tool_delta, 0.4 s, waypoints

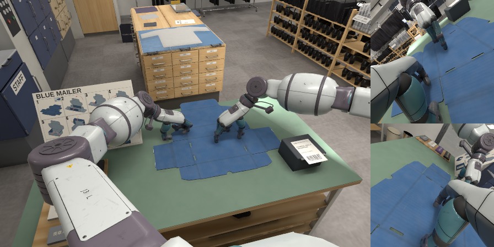R 164 693 737, -1 100 0, -98 -1 -21, 56, tips 21 5 153, 21 109 155, 9 54 89. L -60 711 778, 8 99 10, -93 11 -36, 28, tips 25 -23 134, 25 -90 135, 8 -54 93. Base. Camera 1535, -2 64 77, 100 3 0

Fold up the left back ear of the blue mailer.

R501498519500501500484t500503500i501499500m500500493 L498497494501500500484t498495498i499499500m500500500 B500500500
